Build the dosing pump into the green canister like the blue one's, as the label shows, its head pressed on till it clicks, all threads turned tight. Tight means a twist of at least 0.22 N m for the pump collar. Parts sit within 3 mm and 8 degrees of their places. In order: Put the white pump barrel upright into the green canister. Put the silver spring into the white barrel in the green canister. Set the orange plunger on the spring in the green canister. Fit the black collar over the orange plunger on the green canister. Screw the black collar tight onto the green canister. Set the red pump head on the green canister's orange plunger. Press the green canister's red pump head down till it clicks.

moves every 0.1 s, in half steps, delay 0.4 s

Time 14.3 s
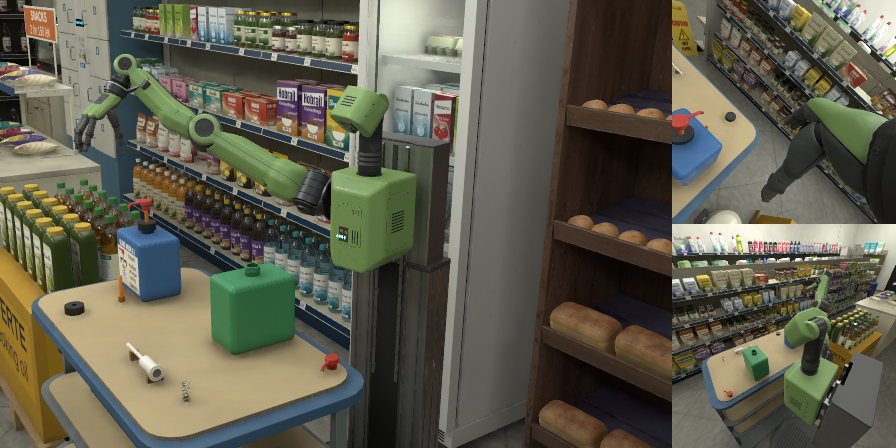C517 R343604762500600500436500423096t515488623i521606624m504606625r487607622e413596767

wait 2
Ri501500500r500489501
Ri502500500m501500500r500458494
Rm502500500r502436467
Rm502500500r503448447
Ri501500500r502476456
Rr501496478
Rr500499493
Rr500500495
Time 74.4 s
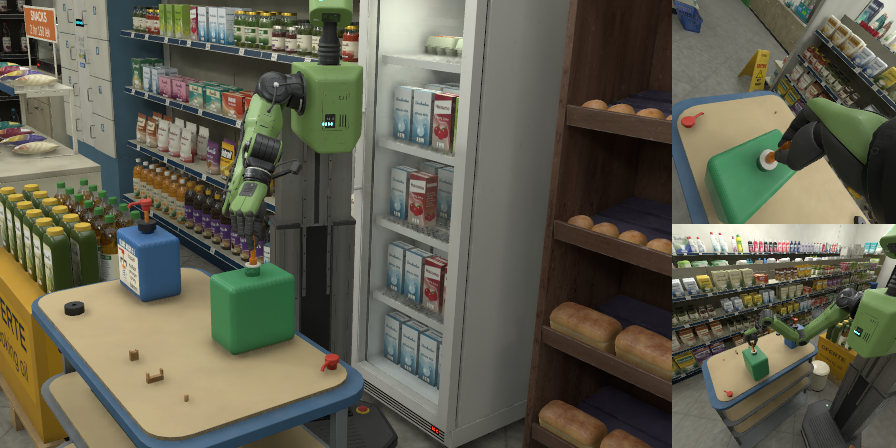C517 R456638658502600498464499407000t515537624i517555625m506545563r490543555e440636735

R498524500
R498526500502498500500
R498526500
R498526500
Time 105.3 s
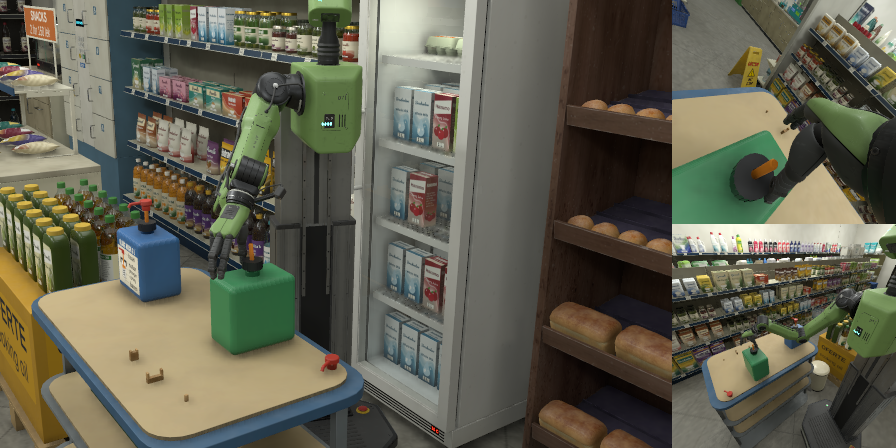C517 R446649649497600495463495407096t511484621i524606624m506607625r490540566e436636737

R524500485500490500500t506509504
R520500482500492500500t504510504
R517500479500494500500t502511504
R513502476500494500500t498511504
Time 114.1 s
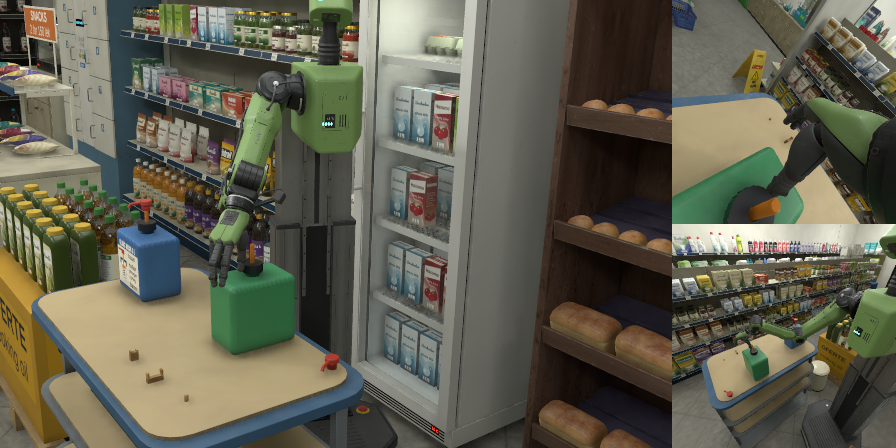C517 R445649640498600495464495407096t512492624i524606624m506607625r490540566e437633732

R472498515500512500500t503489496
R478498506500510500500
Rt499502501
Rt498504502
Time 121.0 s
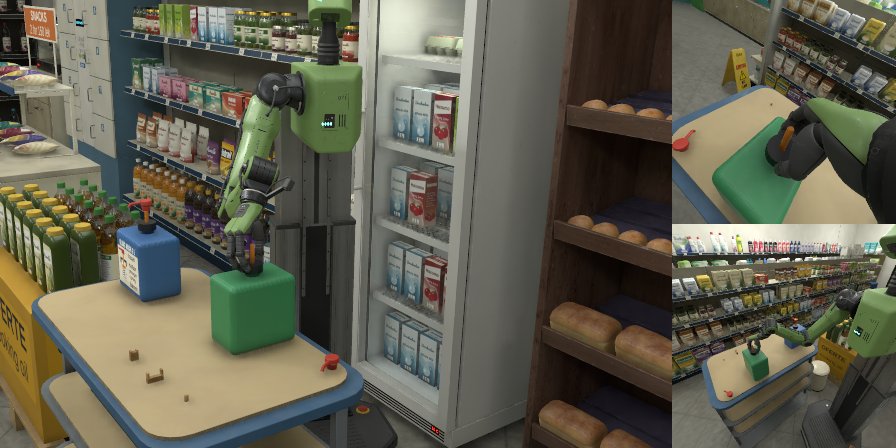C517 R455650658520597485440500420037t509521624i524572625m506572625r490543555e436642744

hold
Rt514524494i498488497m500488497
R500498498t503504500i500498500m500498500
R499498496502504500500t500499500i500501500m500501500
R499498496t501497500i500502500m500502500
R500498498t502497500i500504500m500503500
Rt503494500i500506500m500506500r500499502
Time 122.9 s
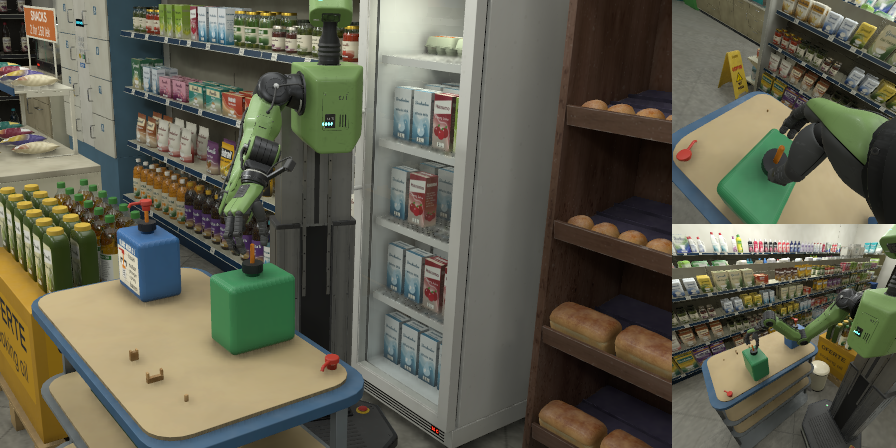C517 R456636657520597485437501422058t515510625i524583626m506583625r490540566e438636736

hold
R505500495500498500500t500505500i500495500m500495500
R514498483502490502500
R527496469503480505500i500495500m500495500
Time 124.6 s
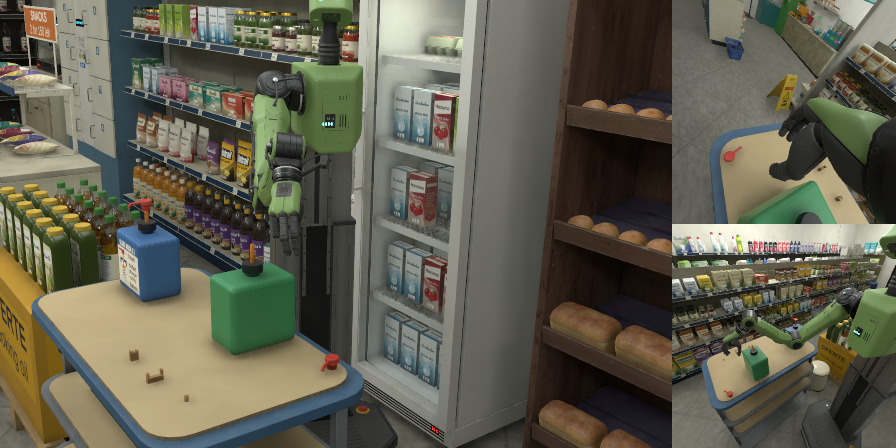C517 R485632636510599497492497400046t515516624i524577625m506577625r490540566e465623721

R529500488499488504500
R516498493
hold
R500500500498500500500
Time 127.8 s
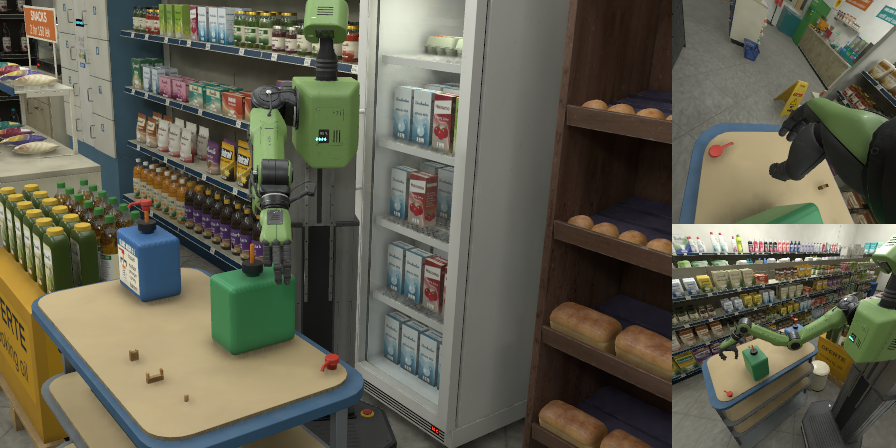C517 R475647629505600497503496400046t515516624i524577625m506578625r490540566e460631721

R500538500e500540500
R500532500e500538498
R500520500e501530496
hold
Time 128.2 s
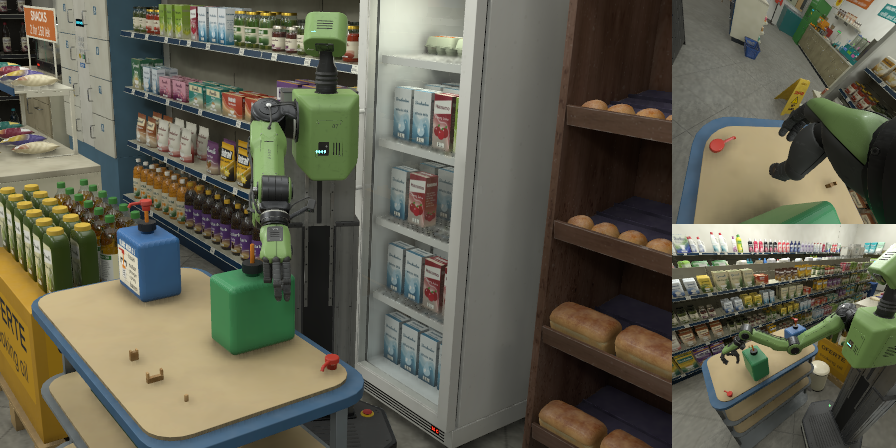C517 R475656629505600497503496400046t515516624i524577625m506578625r490540566e460640721

hold
R502500502
hold
hold
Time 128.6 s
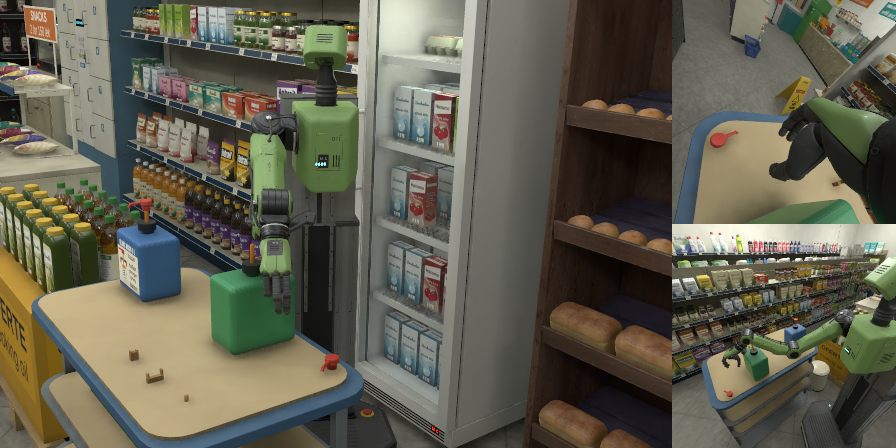C517 R475662629505600497503497400046t515516624i524577625m506578625r490540566e460646720

R513508495499492504500
R530514492500482508500
R545518489500474510500
R555522489499470512500
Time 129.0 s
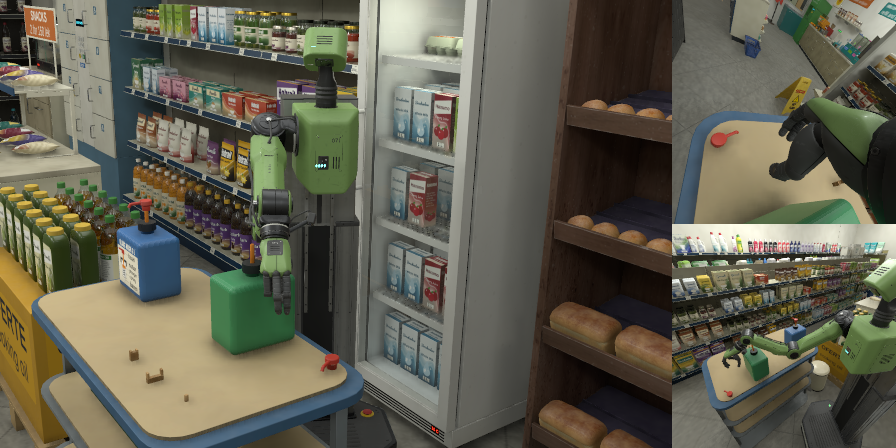C517 R475662629505600497503496400046t515516624i524577625m506578625r490540566e460646720

R557526490499466514500
R559528492497466514500
R559524494497466514500
R556522496497466514500
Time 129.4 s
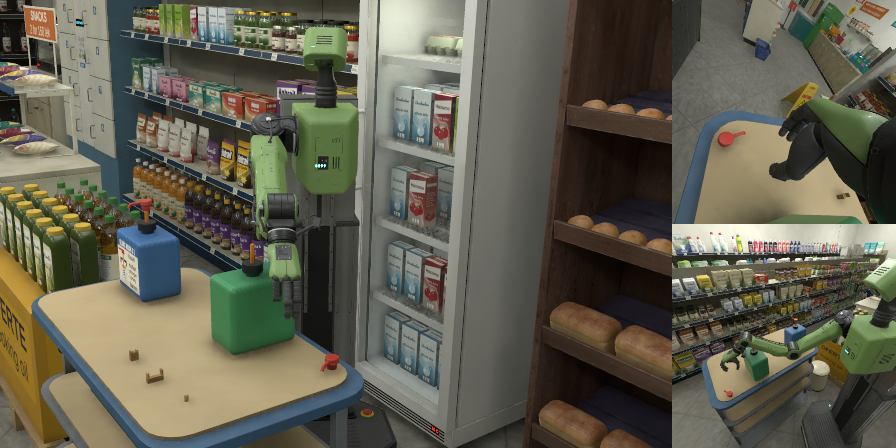C517 R482665627499600497517497402046t515516624i524577625m506578625r490540566e465643719

R552522497498470512500
R543530501498476510500
R527534500497486505500
R512536501496494501500
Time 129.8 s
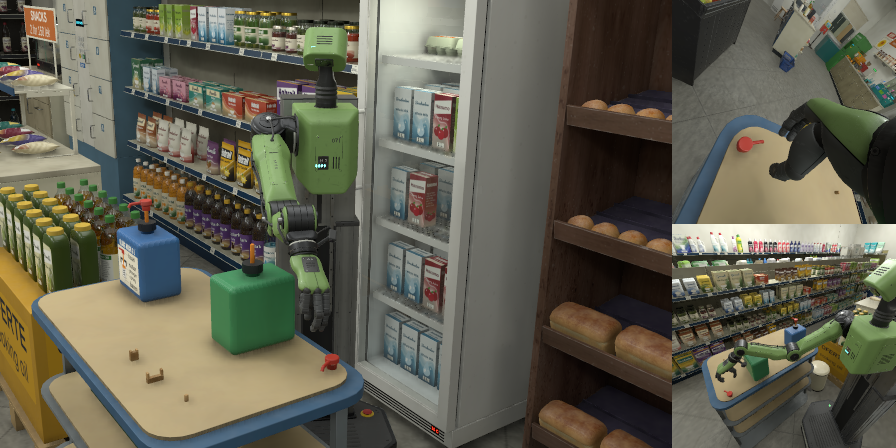C517 R494670625489599494542499409046t515516624i524577625m506578625r490540566e472639718

R506524501
hold
R500500500500500500500
hold
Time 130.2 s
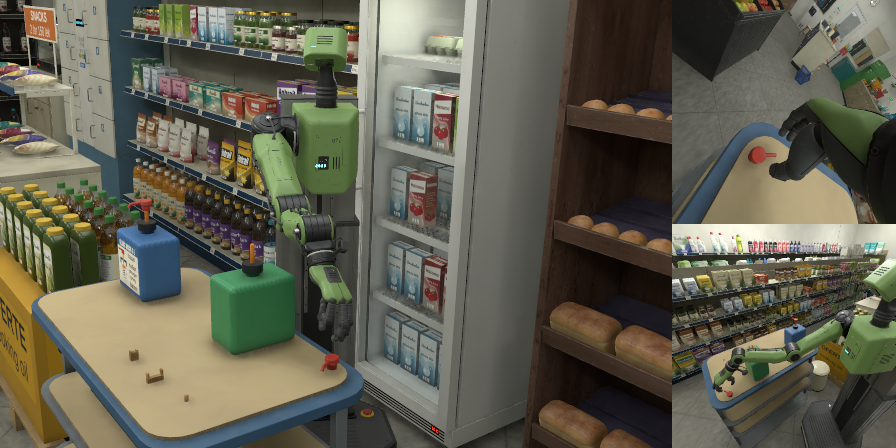C517 R501676625484598490555501416046t515516624i524577625m506578625r490540566e474637718

R500502500
R500520500
R500538500502500500500
R500548500
R502544500
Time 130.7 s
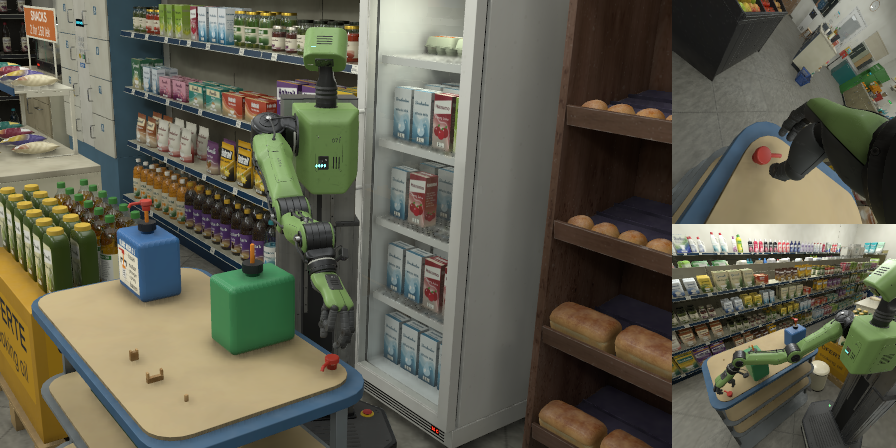C517 R502679625484598489556500417046t515516624i524577625m506578625r490540566e475638718

R502534500
R500524500498500500500
R500512500
hold
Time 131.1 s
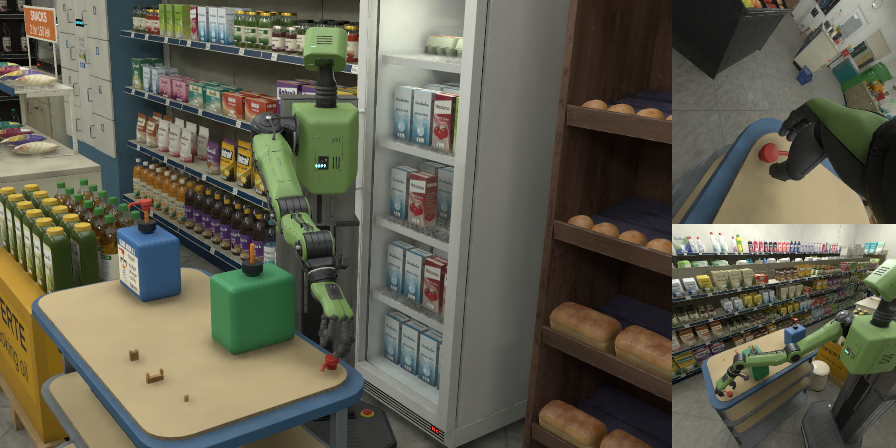C517 R502686625483598490556501417046t515516624i524577625m506578625r490540566e475638718

hold
Rt500505500i500496500m500496500
Ri500495500m500495500
Rt500505500i500495500
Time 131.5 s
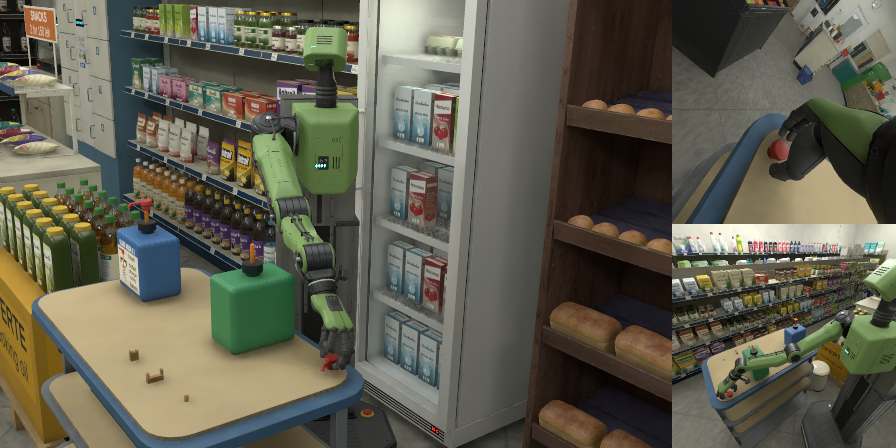C517 R502691625484598489556500417046t515516624i524577625m506578625r490540566e474639719

Rt500505500i500495500m500495500
Rt500504500i500495500m500495500
Rt500504500i500495500m500495500
Rt500504500i500495500m500495500
Rt500505500i500495500m500495500
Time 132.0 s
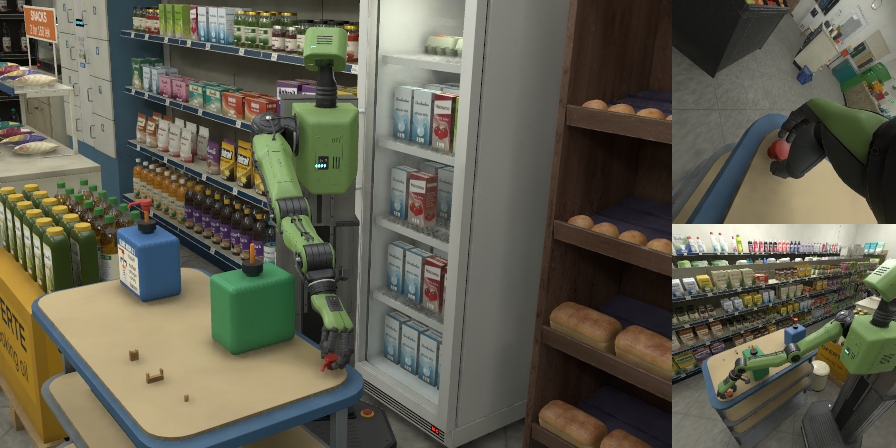C517 R502691625484598489556500417037t515521625i524572625m506573625r490540566e474639719

Rt499500500i500499500m500495500
Rm500495500
Rt501508498i499495499m500498499
Rt502521494i499490497m500495497r500500497
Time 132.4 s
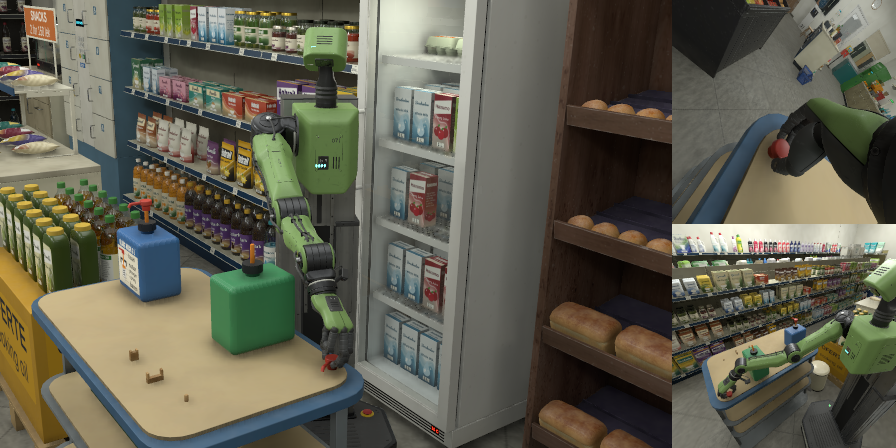C517 R502691625484598489556500417028t515524625i524568626m506567625r490540566e474639719

Rt502525493i499489497m500493496
Ri499489497r500500497
R500498500i498488497m499491497r500500497
R500490498m499491496r500500497
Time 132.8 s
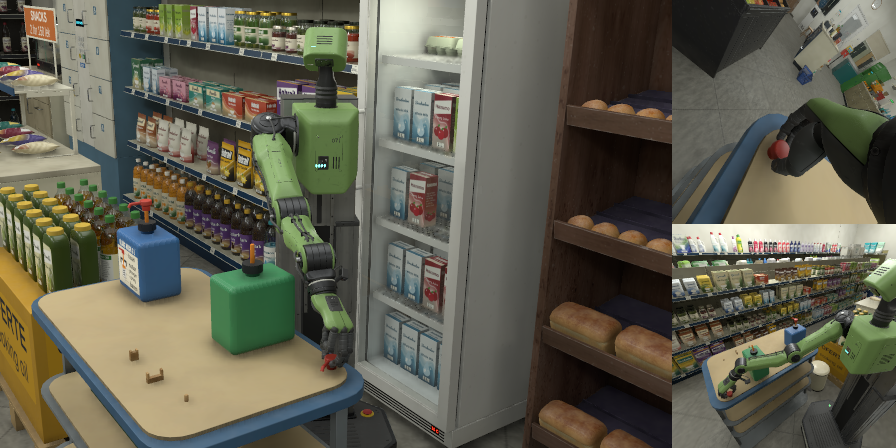C517 R502691625484598489556500417026t515524625i524566626m506564625r490540566e474639719

R500480498t503522493i498487496m499490496r500500497
R500464500t503523493r500500497
R502454500
R502452500t503524492i498487496r500501497
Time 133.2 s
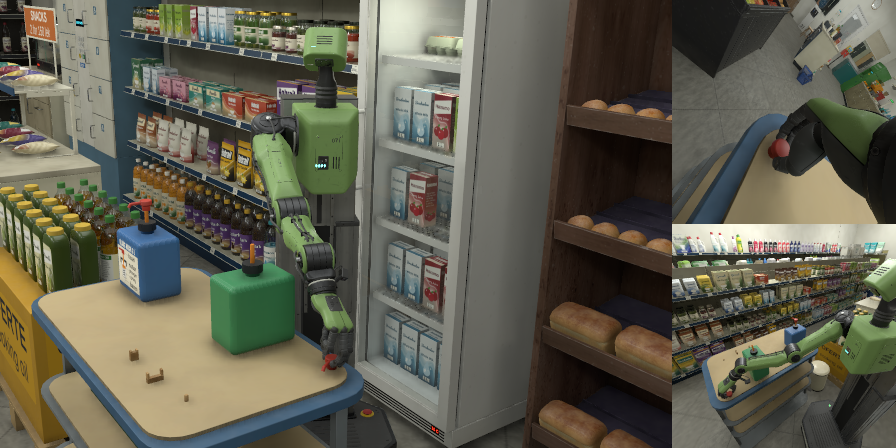C517 R502691625484598489556500417024t514527624i524566626m506565625r490540562e474639719

R500460502t504525492m500490496
R500476502i498486496m500489496
Rt504526491r500501499
Ri497486495
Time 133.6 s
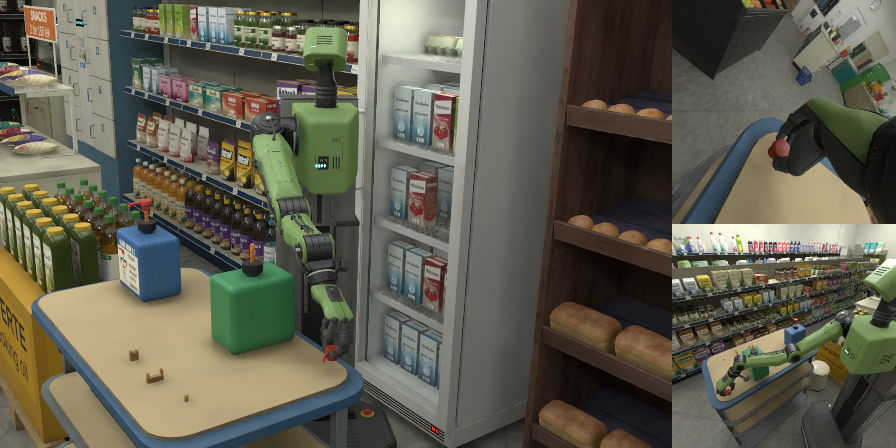C517 R502683625484598489556500417023t515527624i524566626m506564625r490540559e475638718

hold
Rt503527491i497484495m499488495r500501499
R500492500e500488498
R500478500t503528490e500474498
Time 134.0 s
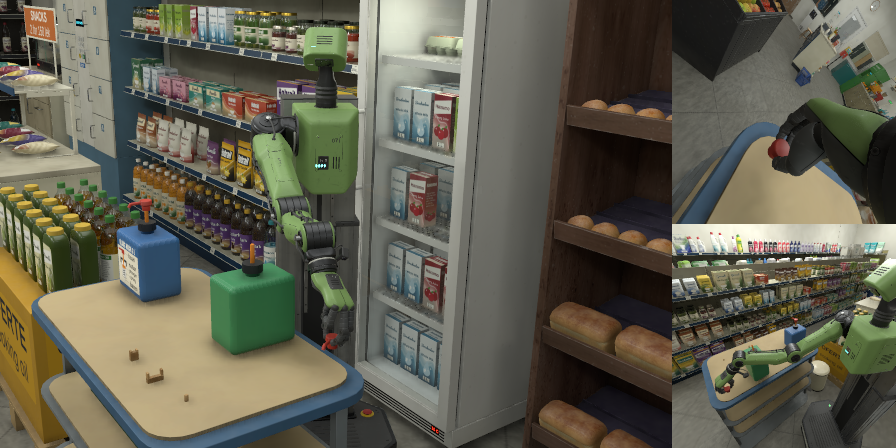C517 R502679625484598489556500417023t515527624i525566626m507564625r490542557e475638718

R500464500e500462498
R500454502e500456498
R500444500e500452498
R500448500e500454498
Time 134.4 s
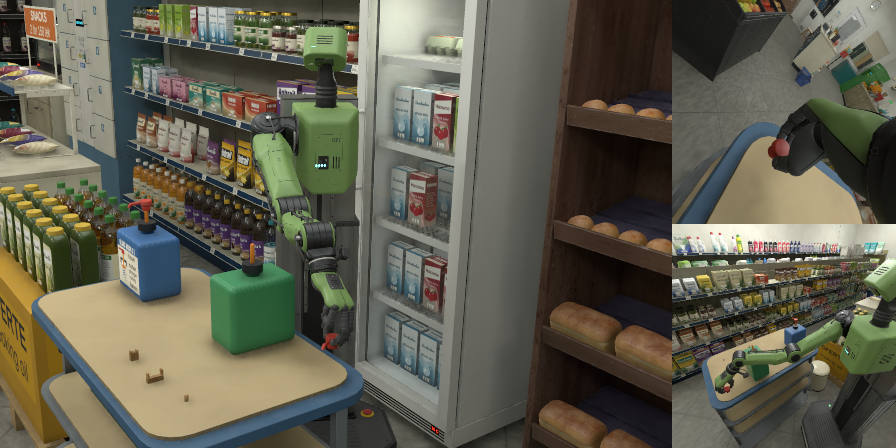C517 R502677625484598489556500417023t515527624i524566626m506564625r490543556e475636718

R500452500e500456498
R500458500e500458500
R500458500e500456500
R500458502e500456500
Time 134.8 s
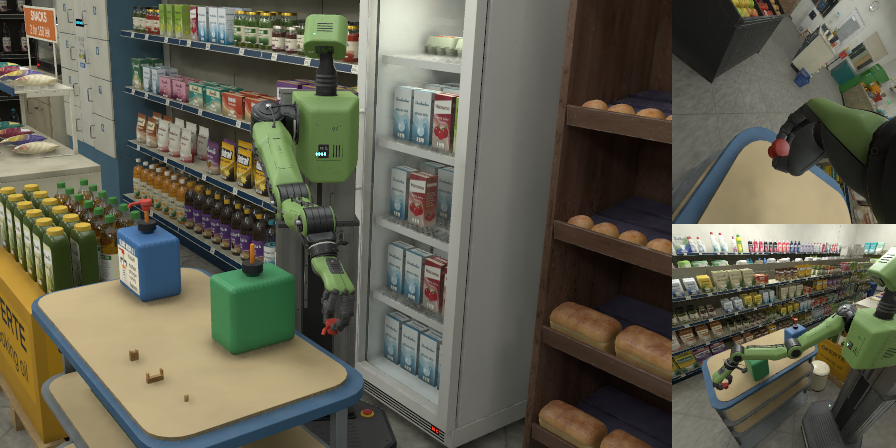C517 R502667625484598489556500417023t515527624i524566626m506564625r490543556e475626718

R500456502e500454500
R502458500e500454500
R502466500e500456500
R500480500e500472498
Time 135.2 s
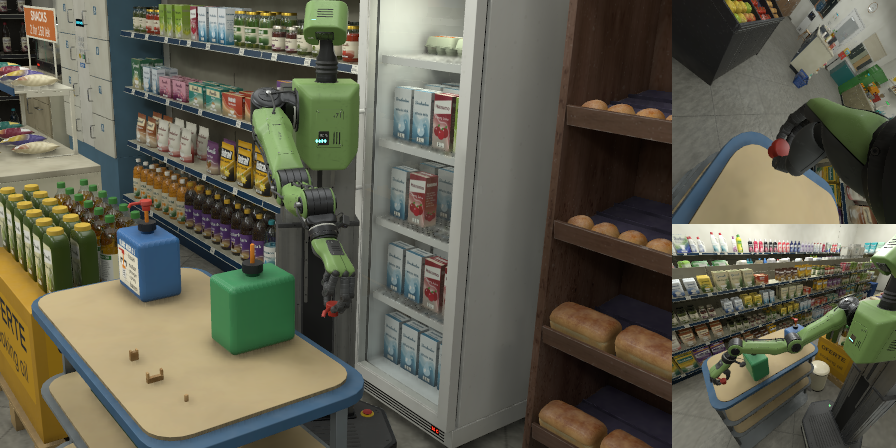C517 R502657625484598489556500417023t515527624i524566626m506564625r490543556e475616718

hold
hold
hold
hold
